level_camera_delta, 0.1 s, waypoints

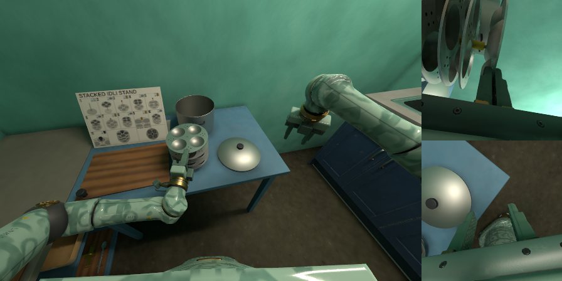R 318 382 368, 10 98 14, 88 -2 -48, 50. L -100 457 354, 9 -1 100, 0 -100 -1, 3. Base. Head -2 47. Camera 624, 0 73 68, 100 0 0

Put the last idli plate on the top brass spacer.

R500499500500499499500 L500514500500500500497 B499501500 E498499
